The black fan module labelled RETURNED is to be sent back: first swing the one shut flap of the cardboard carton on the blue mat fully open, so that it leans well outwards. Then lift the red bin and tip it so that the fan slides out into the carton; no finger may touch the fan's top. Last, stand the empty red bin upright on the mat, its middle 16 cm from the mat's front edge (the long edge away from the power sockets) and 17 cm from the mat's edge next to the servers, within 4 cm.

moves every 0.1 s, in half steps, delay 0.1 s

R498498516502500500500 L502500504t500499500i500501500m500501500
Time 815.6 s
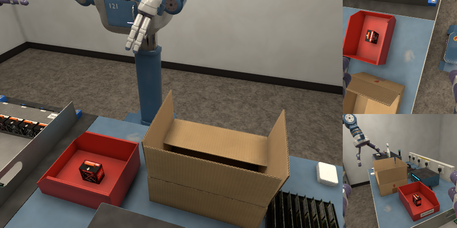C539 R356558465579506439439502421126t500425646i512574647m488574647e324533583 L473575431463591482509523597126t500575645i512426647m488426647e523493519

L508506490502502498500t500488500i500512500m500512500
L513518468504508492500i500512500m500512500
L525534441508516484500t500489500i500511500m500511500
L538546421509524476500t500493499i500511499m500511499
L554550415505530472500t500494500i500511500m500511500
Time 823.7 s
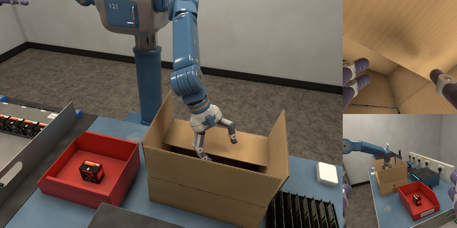C539 R356558465579507439439503421126t500425646i512574647m488574647e324533583 L536633372544588481584467542080t500549645i512452647m488452647e510553464

L511526540504498500500
L511514540504496500500
L509506542506496498500
L507504538
hold
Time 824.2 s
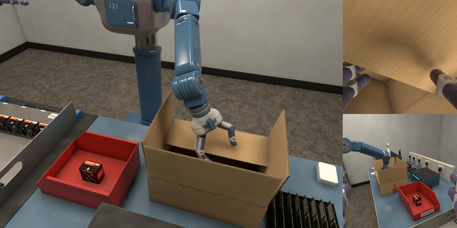C539 R356558465579507439439503421126t500425646i512574647m488574647e324533583 L537637375545587481584466543080t500549645i512452647m488452647e512551464

hold
hold
L507486522502500502500
L507468522502500504500
L509452524500500504500i500501500
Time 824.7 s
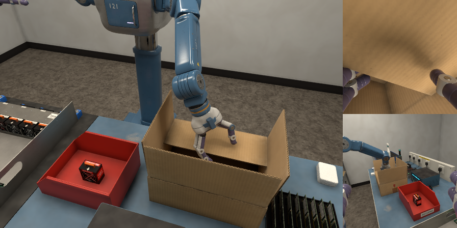C539 R355558464579507439439503421126t500425646i512574647m488574647e324533583 L538637376544588482584466543080t500549645i512452647m488452647e513549465

L511444528500500504500
L515434534502500506500
L519430544502502508500
L525428559502502510500
L530428571504500508500
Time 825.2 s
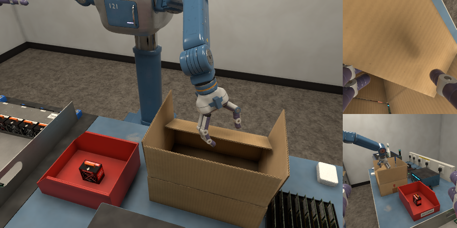C539 R355558465579507439439503421126t500425646i512574647m488574647e324533583 L539621381538590481587472541080t500549645i512451647m488452647e519535471

L534438585506498508500
L538454595508498508500i500502500
L540476599508500506500
L540494601510498506500
L539512603512498506500i500500499
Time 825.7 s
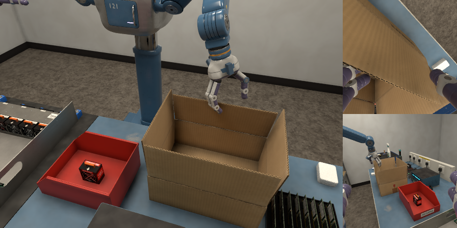C539 R355558465579507439439503421126t500425646i512574647m488574647e324533582 L546608401530594484589478539080t500549645i512452647m488452647e540520489

L538526599514498504500i500499500
L534534587514496502500i500499500
L530538575514496500500
L525536559512496500500
L519532548510496500500
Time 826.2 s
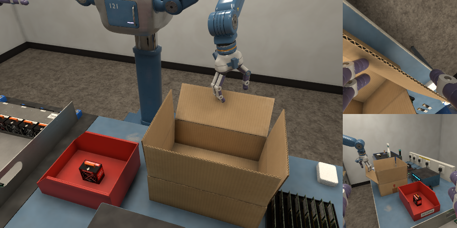C539 R356558465579507439439503421126t500425646i512574647m488574647e324533582 L553615423527596493590477537080t500549645i512452646m488452647e563529503

L515518532
L511504522
hold
L506496516502500500500
L506494512t500494500i500506500m500506500
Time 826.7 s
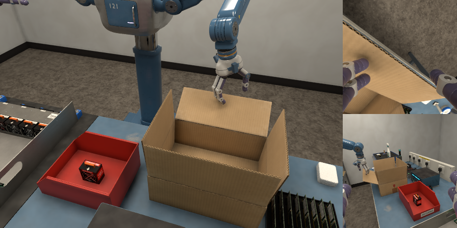C539 R356558465579507439439503421126t500425646i512574647m488574647e324533582 L555620427527596497589476538080t500549645i512452646m488452647e567534505

L498478504500492502500t500488500i500512500m500512500
L482460494498484506500i500512500m500512500
L456444487496478510500t500490500i500512500m500512500
L434438486494476510500t500489500i500512500m500512500
L418438484492476510500t500489500i500512500m500512500
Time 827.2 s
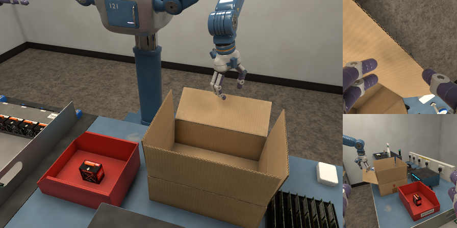C539 R356558465579507439439503421126t500425646i512574647m488574647e324533583 L549613424524597499586480546056t500537645i512464646m488464647e559525502

L410444482494478512500t500488500i500512500m500512500
L401448480494478512500t500496499i500503499m500504499
L400458482492480510500t500486496i500510498m500511497
L394466483492478510500t500495499i500503499m500504499
L392474483492478512500t500485495i500511497m500512497
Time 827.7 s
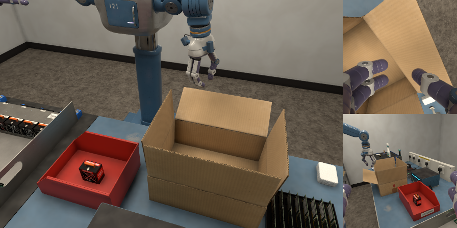C539 R356558465579507439439503421126t500425646i512574647m488574647e324533583 L524599417516599496576490564028t500523644i512477646m488479646e535509497

L392484481492478512500t500500501i500501501m500500501
L393496479492478512500t500491497i500508498m500508498
L391510477492478512500t500508503i500496502m500494502
L393520479492478512500
L397532478492480512500
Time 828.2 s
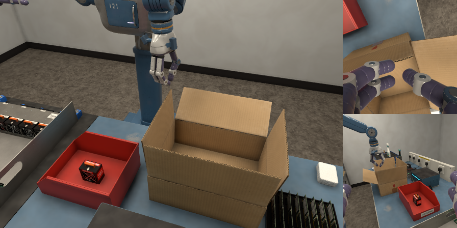C539 R356558465579507439439503421126t500425646i512574647m488574647e324533583 L494596410509599492562501579010t500513642i512485645m488487645e509505492

L399542478492480512500
L407554480494480512500t500501501
L410562482494480512500
L414568484494482512500
L420572486494484510500
